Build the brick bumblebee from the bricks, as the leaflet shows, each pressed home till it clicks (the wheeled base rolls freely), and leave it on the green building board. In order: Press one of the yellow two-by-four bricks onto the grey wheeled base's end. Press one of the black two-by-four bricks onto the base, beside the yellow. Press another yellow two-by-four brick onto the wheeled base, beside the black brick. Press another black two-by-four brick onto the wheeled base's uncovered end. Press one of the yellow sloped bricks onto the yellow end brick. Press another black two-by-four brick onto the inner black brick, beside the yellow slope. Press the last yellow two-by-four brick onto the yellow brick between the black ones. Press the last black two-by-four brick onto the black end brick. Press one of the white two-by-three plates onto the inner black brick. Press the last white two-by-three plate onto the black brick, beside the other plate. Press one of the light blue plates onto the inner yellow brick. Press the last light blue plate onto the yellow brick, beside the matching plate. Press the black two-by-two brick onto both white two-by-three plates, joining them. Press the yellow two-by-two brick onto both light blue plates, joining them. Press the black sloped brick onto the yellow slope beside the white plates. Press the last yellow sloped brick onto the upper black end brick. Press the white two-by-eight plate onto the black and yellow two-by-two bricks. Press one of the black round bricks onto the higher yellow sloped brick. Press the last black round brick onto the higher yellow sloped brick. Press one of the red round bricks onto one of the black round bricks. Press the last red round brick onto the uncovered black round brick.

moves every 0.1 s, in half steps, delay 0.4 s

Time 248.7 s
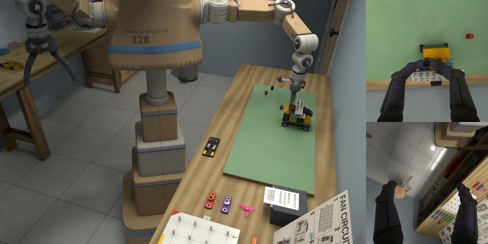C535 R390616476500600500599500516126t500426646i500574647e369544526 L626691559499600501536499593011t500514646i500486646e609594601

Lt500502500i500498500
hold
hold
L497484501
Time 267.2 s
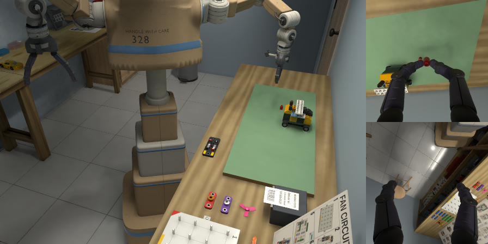C535 R390616476500600500599500516126t500426646i500574647e369544526 L621681605499600501542500591010t500513646i500486646e591584643

L509496392500496500500
L509496403500496500500
L507498422
L503502449498498499500
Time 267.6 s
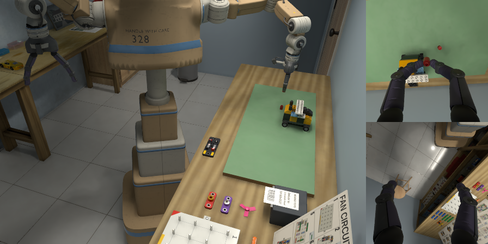C535 R390616476500600500599500516126t500426646i500574647e368544526 L624681581498600501539500592011t500513646i500486646e602587625

L500504476
L499504493
hold
hold
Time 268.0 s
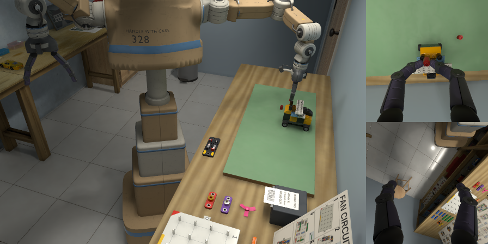C535 R390616476500600500599500516126t500426646i500574647e368544526 L626681561497600501536500593011t500514646i500486646e608591607

L497498501
hold
hold
hold
L499502502501500498500
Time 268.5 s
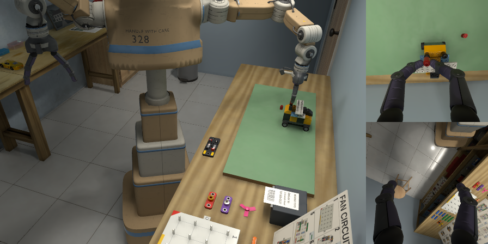C535 R390616476500600500599500516126t500426646i500574647e368544526 L626682559498600500536500593011t500514646i500486646e608592604

L497506501
L497508501
L497506501
L497502501
L497500503
